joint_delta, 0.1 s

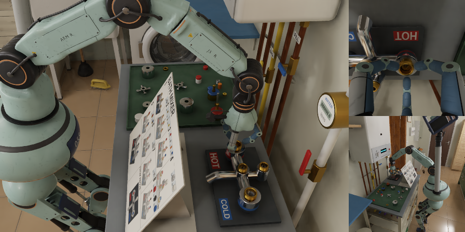R joints 11 46 74 2 52 -72, 582 -116 86, -1 0 -100, 49 87 -1, 35, tips 0 -26 133, 23 13 133, -22 13 132. Torso joints 269. Base. Camera 349 -807 827, 4 75 -66, 100 -6 0

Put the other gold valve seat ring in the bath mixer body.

R492480519499501508499t500500500i501500500m500500500 B500500500
